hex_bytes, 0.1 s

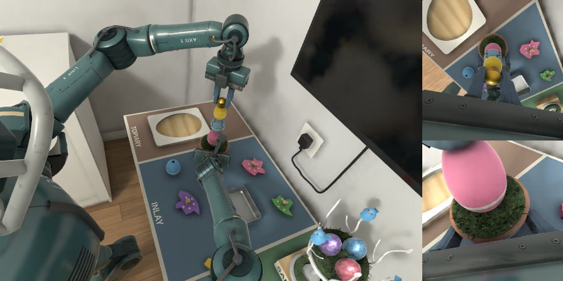R 81 661 553, 12 58 81, 99 0 -15, 94. L 82 434 562, 0 100 1, 90 1 -43, 26. Base. Camera 689, 8 73 68, 99 -11 0

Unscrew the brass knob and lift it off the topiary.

8008008008008008003A88008008007FF7FD583FED800800800
